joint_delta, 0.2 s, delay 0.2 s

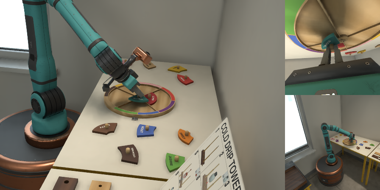R joints 14 -10 131 49 56 -101, 560 18 57, 33 56 -76, -86 51 0, 12. Base. Camera 1132 -1115 687, -39 80 -45, 88 46 6

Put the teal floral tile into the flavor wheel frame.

R502505505504497488488 B500500500
